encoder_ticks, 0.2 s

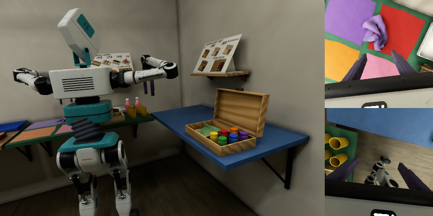R joints 74 106 -47 134 -66 107 -77, 232 -402 1048, 0 0 -100, -93 -36 0, 126. L joints 114 54 -110 93 -87 87 -99, 521 352 998, 13 13 -98, 69 -72 0, 78. Torso joints 356. Base. Camera -1066 -373 1234, 97 -9 -23, -11 -99 -8
2895,3254,1518,3577,1292,3264,1168,126,3343,2661,795,3105,1060,3041,919,78,356,0,0,2048

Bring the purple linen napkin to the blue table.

2895,3254,1518,3577,1292,3264,1167,126,3316,2656,790,3041,1039,3013,883,78,356,0,0,2048
